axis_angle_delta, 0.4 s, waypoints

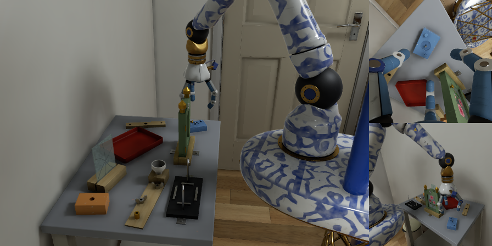R 453 -149 112, 0 0 -100, -62 79 0, 81, tips 0 -49 147, 42 24 147, -42 24 147. Base. Camera 29 888 608, 37 -81 -46, -91 -41 0

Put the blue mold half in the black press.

position: 0.2 -0.6 -5.8; rotation: -0.13 -0.07 0.99 1.4; gripper: 8.2; thumb: 0.0 0.0 0.0; index: 0.1 0.0 0.0; middle: -0.1 0.0 0.0
